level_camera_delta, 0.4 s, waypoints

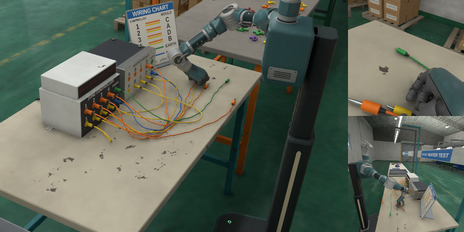R 202 1095 2104, 11 89 45, 97 -1 -22, 11, tips 18 28 106, 18 65 108, 6 44 74, -10 40 66, -21 39 60. Base. Camera 1948, 4 53 85, 100 -7 0

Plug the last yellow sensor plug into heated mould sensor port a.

R504506499t500500500i500500500m500500500r500500501l500500500 B500500500
